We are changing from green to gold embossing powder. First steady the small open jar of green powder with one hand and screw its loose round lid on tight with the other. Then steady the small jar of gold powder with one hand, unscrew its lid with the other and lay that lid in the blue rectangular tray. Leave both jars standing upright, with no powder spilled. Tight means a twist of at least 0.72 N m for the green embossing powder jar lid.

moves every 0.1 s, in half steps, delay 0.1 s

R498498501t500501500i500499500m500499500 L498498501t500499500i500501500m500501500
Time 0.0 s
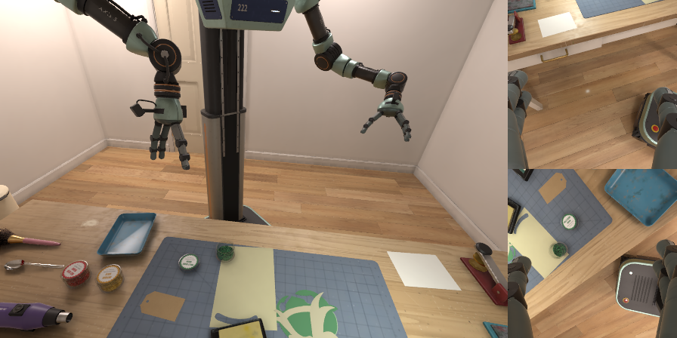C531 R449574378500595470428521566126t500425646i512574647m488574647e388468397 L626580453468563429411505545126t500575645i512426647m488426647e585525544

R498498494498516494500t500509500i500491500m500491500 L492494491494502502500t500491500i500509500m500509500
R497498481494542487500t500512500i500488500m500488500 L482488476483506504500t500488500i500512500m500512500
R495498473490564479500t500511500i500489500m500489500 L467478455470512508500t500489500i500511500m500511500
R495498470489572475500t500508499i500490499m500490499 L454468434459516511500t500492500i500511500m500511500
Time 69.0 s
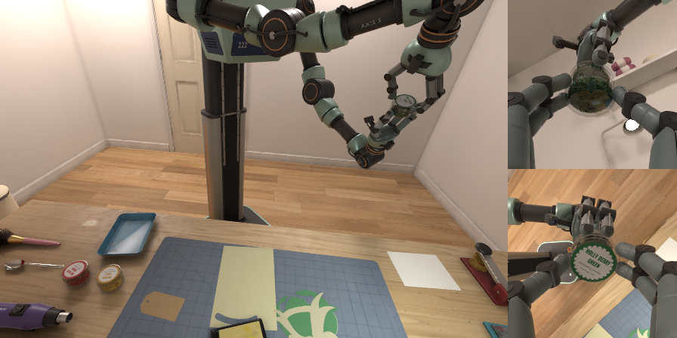C531 R592535390520588544558525423047t500468645i512532646m488532646e517502408 L594542394485417446410534473042t500529644i512471646m488469646e564552484

R497500505508536519500
R498500507509536516500
R498502507509536516500
R497500505507534518500
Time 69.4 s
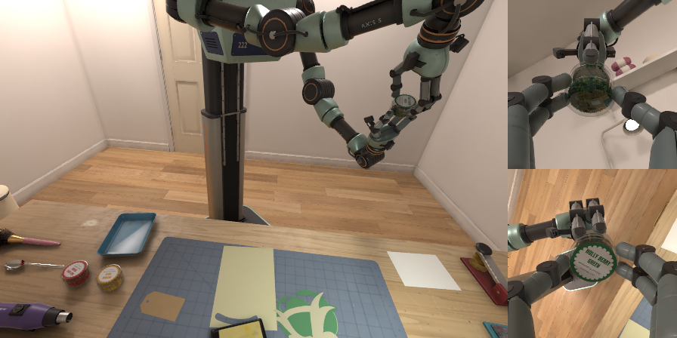C531 R593535390520587544532537413047t500468645i512532646m488532646e517502408 L594542394485417446410534473042t500529644i512471646m488469646e564552484

R497500505508534519500
R500500506510534518500
R498500504509534516500
R497500505507534518500
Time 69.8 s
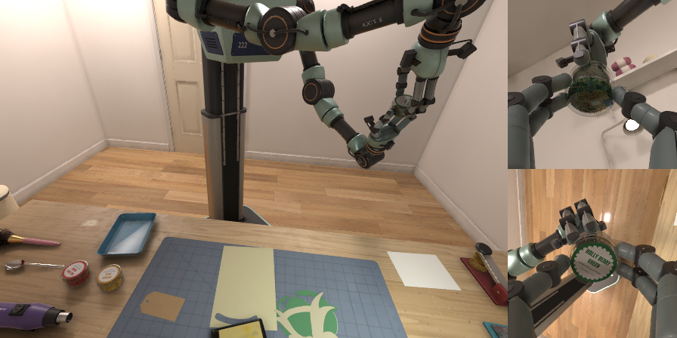C531 R593535390520587544503545411047t500468645i512532646m488532646e517501408 L594542394485417446410534473042t500529644i512471646m488469646e564552484

R497502505508536519500
R498500507507536518500
R497500505509534516500
R497500505510534518500
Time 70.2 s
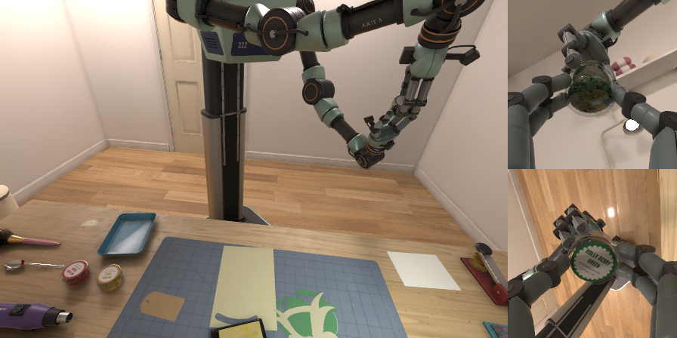C531 R593536390520588544473548417047t500468645i512532646m488532646e517502408 L594542394485417446410534473042t500529644i512471646m488469646e564552484

R498500504508536519500
R497500505507536518500
R498500507507534518500
R498502507508534519500
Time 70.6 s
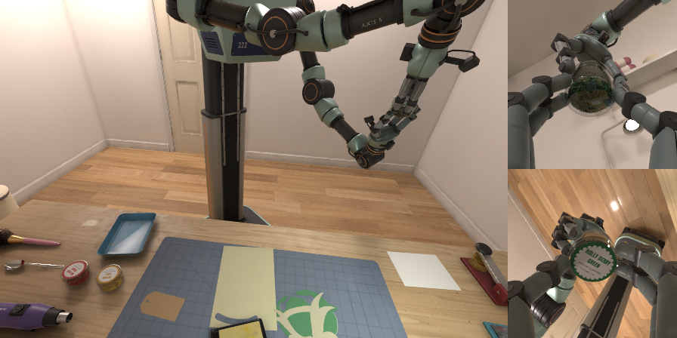C531 R593536390520588544446547431047t500468645i512532646m488532646e517502408 L594542394485417446410534473042t500529644i512471646m488469646e564552484

R497500505510536518500
R497502505509536516500
R498502504507536518500
R497500505507528515500
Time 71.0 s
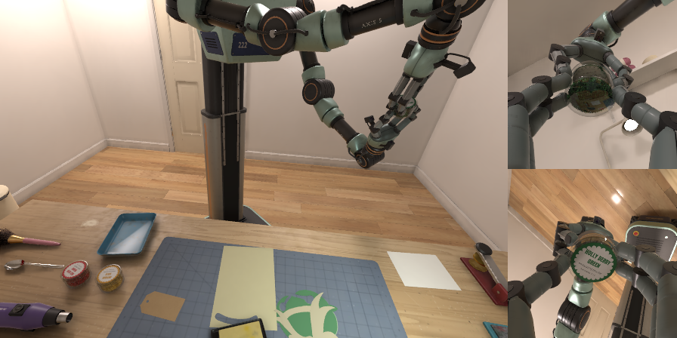C531 R593536390520587544425543450047t500468645i512532646m488532646e517502408 L594542394485417446409533474042t500529644i512471646m488469646e564552484

R495498504499492496500 L497496503500500500500
hold
hold
hold
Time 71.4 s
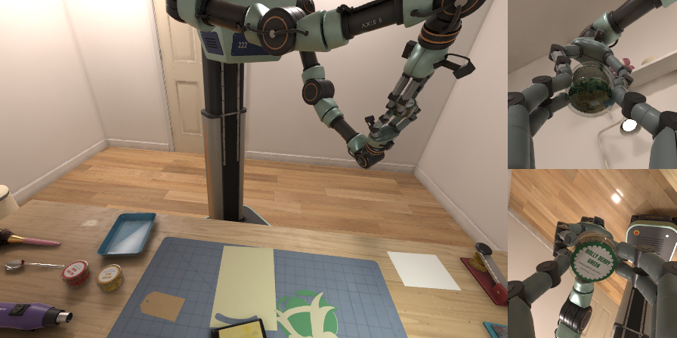C531 R593536389520587544426543449047t500468645i512532646m488532646e517502408 L594542394485417446409532475042t500529644i512471646m488468646e564552484

hold
hold
hold
hold
R495498504502512506500
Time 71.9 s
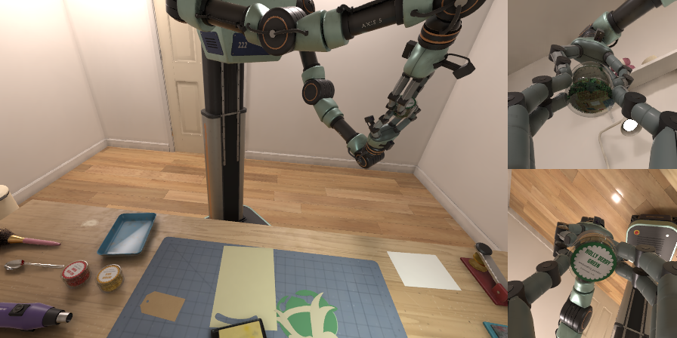C531 R593536389520587544425543449047t500468645i512532646m488532646e517502408 L594543394485417446409533475042t500529644i512471646m488468646e564552484

R497498503505524512500
R497498503507528515500
R497498503507528515500
R495498504505520509500
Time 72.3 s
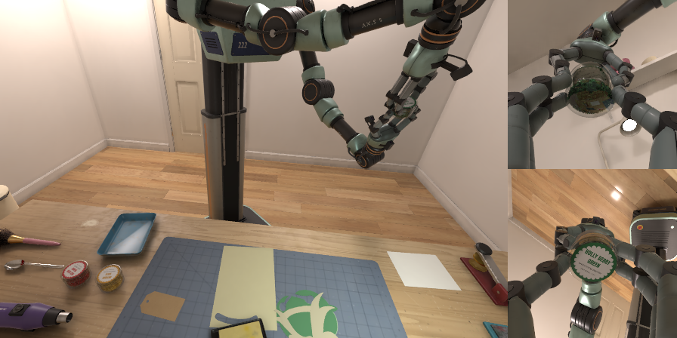C531 R593536389520588544417539460047t500468645i512532646m488532646e517501408 L594542394485417446409532476041t500528644i512472646m488468646e564552484

hold
hold
hold
hold
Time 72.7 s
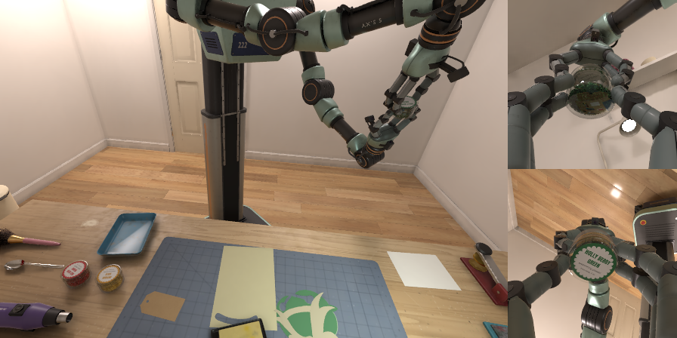C531 R593536389521588544413537467047t500468645i512532646m488532646e517502408 L594542394485417446408532476040t500528644i512474646m488468647e564552484

hold
R497496505504514507500
R497496505506522510500
R497498505505516509500
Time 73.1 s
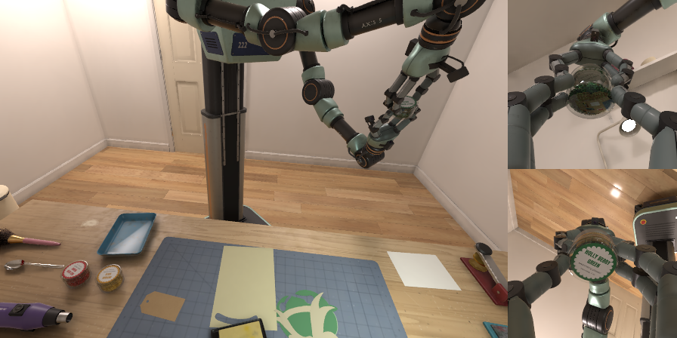C531 R593536389520588543411535470047t500468645i512532646m488532646e517501408 L594542394485417446408532476040t500528644i512474646m488468647e564552484

R495498504504508505500
hold
hold
hold
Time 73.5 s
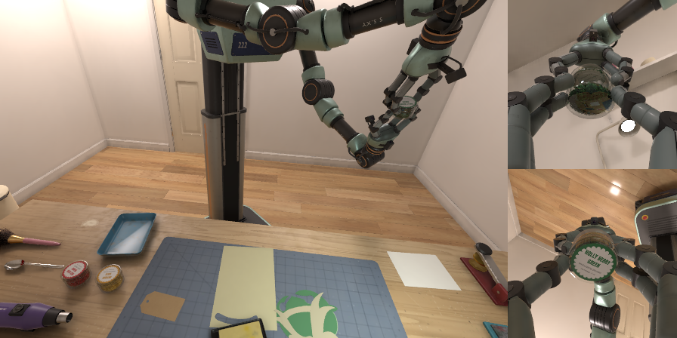C531 R593536389520588544409533475047t500468645i512532646m488532647e517501408 L594542394485417446408532477040t500528644i512474646m488468647e564552484

hold
hold
L497496503500500500500
hold
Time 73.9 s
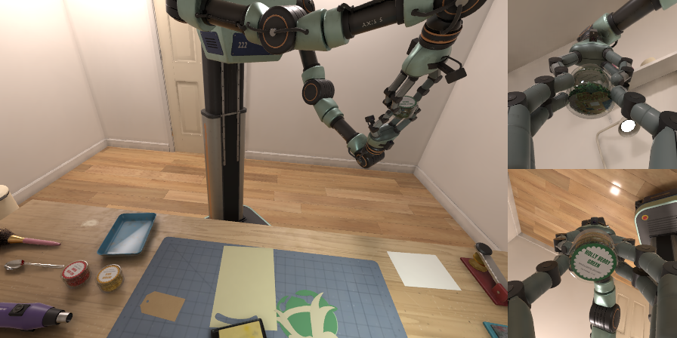C531 R593536389520588544409534475047t500468645i512532646m488532647e517501408 L594542394485417446408532477040t500528644i512474646m488468647e564552484

hold
hold
hold
Lt500474491i500519494m500526493
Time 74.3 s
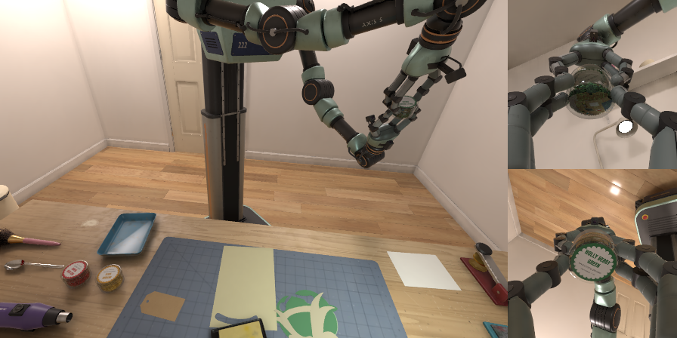C531 R593536389520588544409533475047t500468645i512532646m488532647e517501408 L594542395484417446407531479040t500528644i512474646m488468647e564552484

Lt500487497i500508498m500515497
Lt500502501i500496500m500502499
Lt500508502i500492501m500497500
Lt500509502i500491501
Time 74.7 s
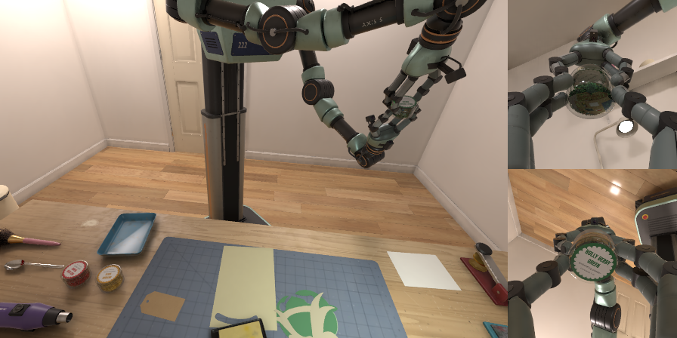C531 R593536389520588544409533476047t500468645i512532646m488532646e517501408 L594542395484417446407531479044t500530645i512471646m488467647e564552484

R495498504 Lt500507501i500492501
Lt500502500i500497500
Li500501500
R493488498 Lt500506500i500494500m500493500
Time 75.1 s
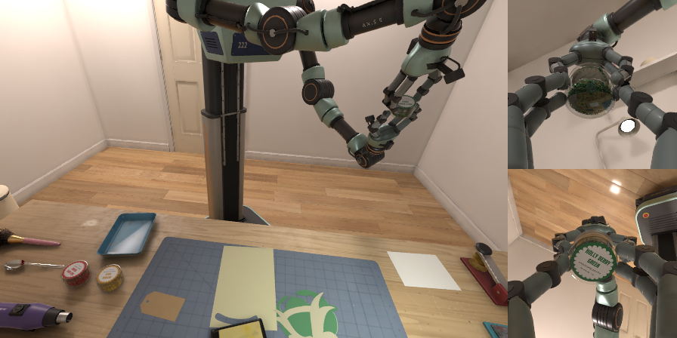C531 R593536389520587544408533477047t500468645i512532646m488532646e517501408 L594542394485417446408532477056t500537646i512464647m488465647e564552484

R491472489500502500500 Lt500506500i500494500
R480462470500508503500
R466460445502518506500
R455482425501526507500
